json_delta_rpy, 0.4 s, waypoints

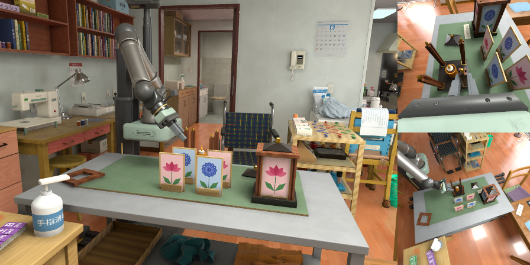R 345 -487 147, 69 0 -73, 0 -100 0, 15. Base. Camera 660 -1552 395, -23 95 -20, 97 24 2

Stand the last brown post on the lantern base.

{"arm": {"position": {"x": -1.2, "y": 0.2, "z": -3.7}, "grip": 0.00}, "base": {"forward": 0.1, "left": 0.0, "turn_left": 0.0}}
